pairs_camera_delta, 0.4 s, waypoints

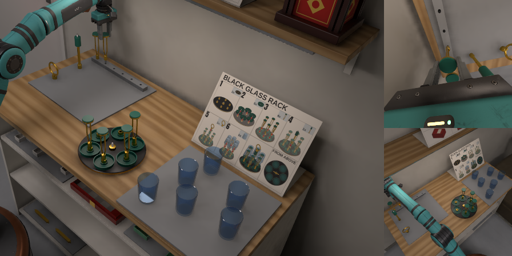R -400 -425 1856, -11 77 63, -64 43 -64, 39. Base. Camera 1064, 11 -77 -63

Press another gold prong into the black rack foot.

position x=+21 y=+90 z=-138 rotation rx=+0.0 ry=+0.6 rz=+0.6 grip=-10 | base forward=+0 left=+0 turn_left=+0.0
